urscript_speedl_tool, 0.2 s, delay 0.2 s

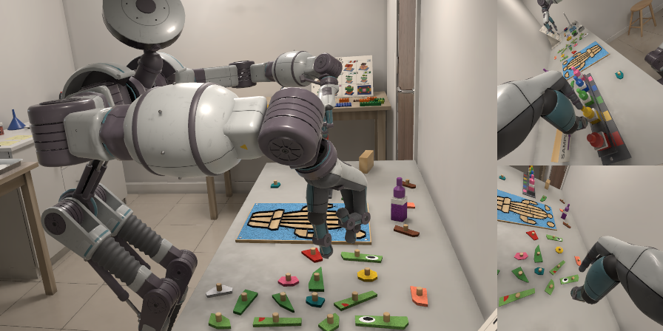R 124 364 732, 0 100 0, 76 0 64, 25, tips 21 26 154, 23 89 155, 9 54 93. L 248 405 1696, 0 100 0, 13 0 99, 10, tips 21 -37 154, 23 -79 155, 9 -54 91. Base. Camera 557, -2 29 96, 100 8 0

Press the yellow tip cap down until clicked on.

speedl(in_tool([0.000, 0.000, 0.000, 0.00, 0.00, 0.00]), a=5) # right
rq_move(201) # right
set_thumb([0.000, 0.000, 0.000]) # right
set_index([0.000, 0.000, 0.000]) # right
set_middle([0.000, 0.000, 0.000]) # right
speedl(in_tool([-0.001, 0.001, 0.027, 0.00, 0.00, 0.00]), a=5) # left
rq_move(235) # left
set_thumb([0.000, 0.000, 0.000]) # left
set_index([0.000, 0.000, 0.000]) # left
set_middle([0.000, 0.000, 0.000]) # left
set_base([0.000, 0.000, 0.00])
